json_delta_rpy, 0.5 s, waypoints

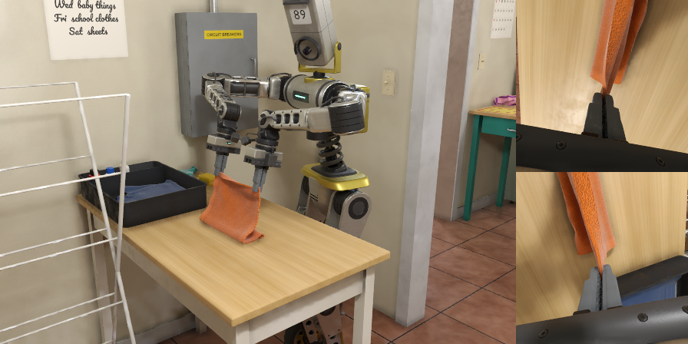R 420 0 165, 25 7 -97, 93 25 26, 4. L 364 210 164, 25 6 -97, -93 -25 -26, 3. Base. Camera 901 1529 631, -36 -89 -28, -92 38 -1

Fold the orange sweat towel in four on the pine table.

{"right": {"position": {"x": -11.3, "y": -3.0, "z": 84.4}, "rotation": {"roll": -2.5, "pitch": 9.8, "yaw": -0.1}, "grip": 0.00}, "left": {"position": {"x": -11.4, "y": -3.2, "z": 84.8}, "rotation": {"roll": -2.4, "pitch": 9.9, "yaw": -0.2}, "grip": 0.00}}
